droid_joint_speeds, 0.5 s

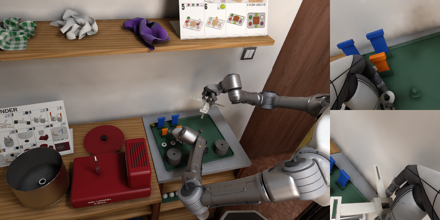R joints 47 28 -43 117 21 -113 74, 631 -116 1062, 0 0 -100, 96 -26 0, 18, tips 15 28 133, 18 77 135, 7 48 68, -11 46 60. L joints 40 34 -63 95 28 -51 62, 654 49 841, -7 -25 -97, -96 27 0, 11, tips 15 -32 135, 17 -71 135, 7 -47 79, -11 -43 70. Torso joints 810. Base. Camera 176 842 1915, 46 -58 -67, -74 -67 7

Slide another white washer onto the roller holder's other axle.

[-0.01, 0.02, 0.01, 0.02, 0.03, 0.04, -0.05, 0.97, 0.000, 0.000, 0.000, 0.000, 0.000, 0.000, 0.000, 0.000, 0.000, 0.000, 0.000, 0.000, 0.00, 0.00, 0.00, 0.00, 0.00, 0.00, 0.00, 1.00, 0.000, -0.008, -0.005, 0.000, 0.010, -0.005, 0.000, 0.000, -0.007, 0.000, 0.000, -0.008, 0.000, 0.000, 0.000, 0.000]
